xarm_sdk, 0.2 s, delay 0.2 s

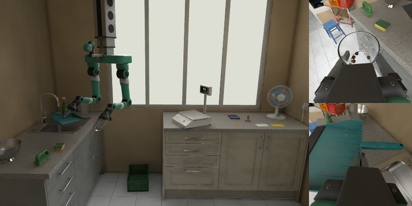R 419 -202 1093, 84 0 -55, 0 -100 0, 3. L 383 200 1048, 80 0 -60, 0 -100 0, 74. Base. Camera 1751 1604 1729, -84 -50 -24, -51 86 0
right.set_servo_cartesian([418.6, -201.5, 1093.4, 179.7, -56.9, 0.3])
right.set_gripper_position(30)
left.set_servo_cartesian([383.0, 199.6, 1048.1, -179.7, -53.4, -0.5])
left.set_gripper_position(784)
base.move(0.0, 0.0, 0.0)

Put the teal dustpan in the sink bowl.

right.set_servo_cartesian([419.1, -200.9, 1094.2, 180.3, -57.1, -0.2])
right.set_gripper_position(0)
left.set_servo_cartesian([383.4, 200.1, 1048.9, -179.7, -53.4, -0.5])
left.set_gripper_position(679)
base.move(-4.9, -40.8, -2.0)
